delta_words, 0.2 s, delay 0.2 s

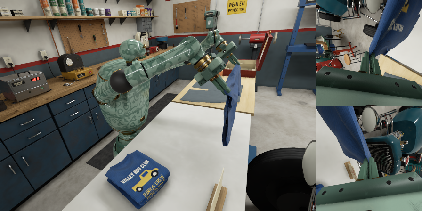R 240 247 572, 60 73 -33, 64 -68 -35, 4. L 442 245 943, 60 72 -33, -64 69 34, 5. Base. Camera 631, -4 45 89, 100 8 0

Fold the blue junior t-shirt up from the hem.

R right 14 up 9 near 7 tipnear 1 tipright 1 close 4 L right 13 up 9 near 7 tipnear 1 tipright 1 open 2 B500500500
